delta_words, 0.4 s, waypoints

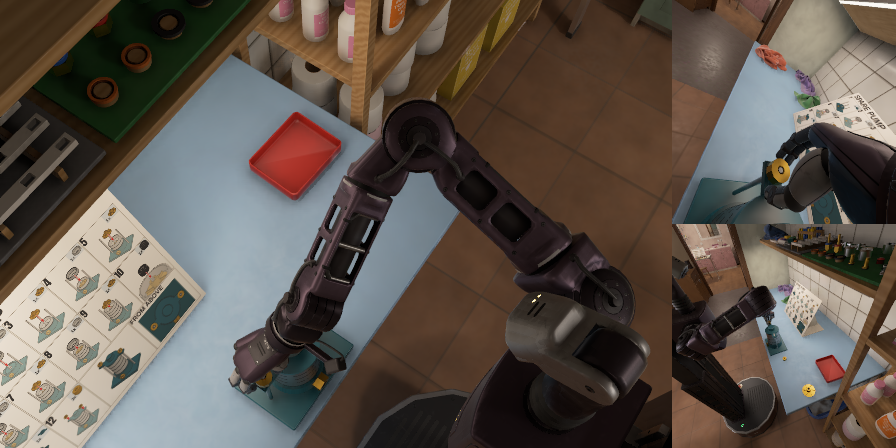R -103 1135 254, 0 100 0, -89 0 -46, 32, tips 12 17 104, 20 61 105, 5 62 105, -8 34 55, -18 33 50. Base. Camera 1305, 1 91 41, 100 -1 0

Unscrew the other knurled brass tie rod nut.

R left 1 up 1 cw 40 close 1t500500500i500500500m500500500r500500500l500500500 B500500500
